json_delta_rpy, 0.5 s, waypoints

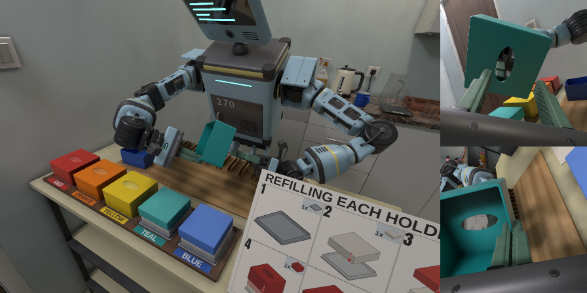R 541 78 995, -49 76 -42, 63 -3 -77, 1. L 438 160 989, 47 -81 35, -66 -59 -47, 57. Base. Camera 988 368 1339, -78 -39 -49, -47 88 5

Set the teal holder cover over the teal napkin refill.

{"right": {"position": {"x": 5.1, "y": 19.0, "z": 1.2}, "rotation": {"roll": 4.1, "pitch": 4.3, "yaw": -2.4}, "grip": 0.00}, "left": {"position": {"x": -0.1, "y": 0.1, "z": 0.0}}, "base": {"forward": 0.1, "left": 0.2, "turn_left": 0.0}}
